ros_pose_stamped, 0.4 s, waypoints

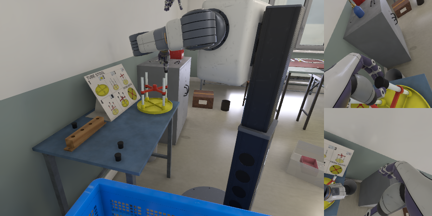R 544 -307 1373, 0 0 -100, 100 0 0, 96, tips 15 -12 123, 21 106 124, 4 106 125, -13 107 122, -28 104 102. L 554 -258 1006, 0 -1 -100, -63 77 0, 21, tips 14 -29 124, 23 -65 125, 6 -64 125, -10 -42 56, -22 -42 51. Base. Camera -217 753 1273, 57 -71 -41, -78 -63 1
right_pose: {position: {x: 0.5440, y: -0.3071, z: 1.3730}, orientation: {x: -0.707, y: -0.707, z: 0.000, w: 0.000}}
right_gripper: {position: 0.0960}
right_thumb: {thumb_x: 0.0149, thumb_y: -0.0120, thumb_z: 0.1231}
right_index: {index_x: 0.0211, index_y: 0.1057, index_z: 0.1242}
right_middle: {middle_x: 0.0040, middle_y: 0.1063, middle_z: 0.1253}
right_ring: {ring_x: -0.0125, ring_y: 0.1067, ring_z: 0.1216}
right_little: {little_x: -0.0281, little_y: 0.1044, little_z: 0.1022}
left_pose: {position: {x: 0.5541, y: -0.2582, z: 1.0062}, orientation: {x: 0.337, y: -0.942, z: 0.002, w: 0.001}}
left_gripper: {position: 0.0207}
left_thumb: {thumb_x: 0.0143, thumb_y: -0.0290, thumb_z: 0.1239}
left_index: {index_x: 0.0234, index_y: -0.0650, index_z: 0.1250}
left_middle: {middle_x: 0.0057, middle_y: -0.0644, middle_z: 0.1249}
left_ring: {ring_x: -0.0104, ring_y: -0.0421, ring_z: 0.0561}
left_little: {little_x: -0.0219, little_y: -0.0416, little_z: 0.0508}
base: {forward: 0.0000, left: 0.0000, turn_left: 0.000}

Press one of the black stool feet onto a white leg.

left_pose: {position: {x: 0.5542, y: -0.2582, z: 0.9945}, orientation: {x: 0.337, y: -0.942, z: 0.003, w: 0.001}}
left_gripper: {position: 0.0057}
left_thumb: {thumb_x: 0.0177, thumb_y: -0.0566, thumb_z: 0.1133}
left_index: {index_x: 0.0214, index_y: -0.0509, index_z: 0.1200}
left_middle: {middle_x: 0.0055, middle_y: -0.0509, middle_z: 0.1194}
left_ring: {ring_x: -0.0104, ring_y: -0.0431, ring_z: 0.0561}
left_little: {little_x: -0.0216, little_y: -0.0416, little_z: 0.0507}
base: {forward: -0.0002, left: -0.0001, turn_left: 0.000}
